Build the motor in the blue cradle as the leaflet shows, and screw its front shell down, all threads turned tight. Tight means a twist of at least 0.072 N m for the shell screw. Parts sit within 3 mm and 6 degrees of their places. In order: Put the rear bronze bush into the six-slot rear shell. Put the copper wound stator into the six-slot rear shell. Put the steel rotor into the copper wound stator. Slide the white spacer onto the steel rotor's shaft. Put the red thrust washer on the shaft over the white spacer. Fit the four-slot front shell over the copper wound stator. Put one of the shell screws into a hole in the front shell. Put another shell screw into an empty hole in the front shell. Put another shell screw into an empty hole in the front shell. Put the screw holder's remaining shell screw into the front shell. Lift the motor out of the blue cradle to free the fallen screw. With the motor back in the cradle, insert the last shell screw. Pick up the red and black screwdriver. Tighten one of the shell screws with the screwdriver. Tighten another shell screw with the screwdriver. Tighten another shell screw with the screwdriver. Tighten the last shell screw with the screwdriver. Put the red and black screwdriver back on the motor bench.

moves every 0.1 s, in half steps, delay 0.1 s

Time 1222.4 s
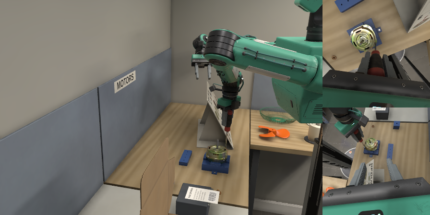C519 R556593624500574433400500501050e635561708 L578635573499600504590499545029e549537493

L503488497499502498500e503490501
L501488497500446500500
L499494498501406502500
L499498496501390502500
L498498494501388502500e506484513
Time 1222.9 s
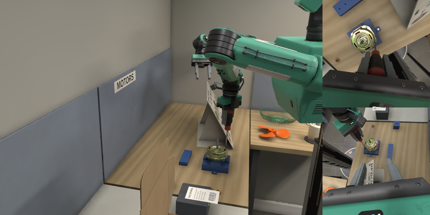C519 R556593624500574433400500501050e636561708 L578633573498600503570499571029e550534495

L500498492501388502500
L500498494502386499500
L502498493502386499500e506488511
L501498491501386502500
L504498492501388502500
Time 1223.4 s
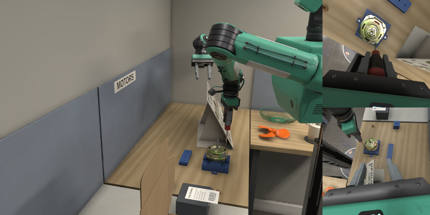C519 R556593624500574433400500501050e635561708 L578633572496600500481500598029e552531497

L506498494501386502500
L506498494501386502500e506486513
L507498496501388502500e509482514
L507498496503388501500e507486510
L508498498503386501500e507486508
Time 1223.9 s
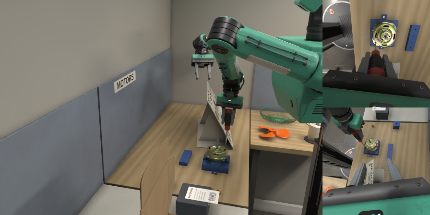C519 R556593624500574433400500501050e635561708 L578633571497600495405499531029e554527501

L508498498500386500500e507484510
L506498498500386500500e510482512
L506498500501386502500
L507498502501386502500
L505496503501388502500
